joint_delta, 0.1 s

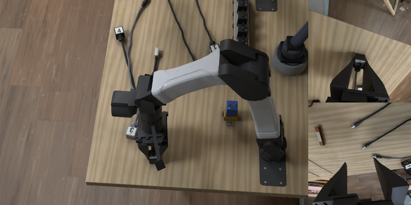R joints 1 26 73 82 90 1, 400 -292 119, -1 0 -100, -1 100 0, 75. L joints 2 16 110 55 94 -82, 378 344 23, -1 6 -100, 99 10 0, 27. Camera 272 926 1281, 8 -51 -86, -100 -8 -5

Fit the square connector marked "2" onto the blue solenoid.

L500487467541500500490
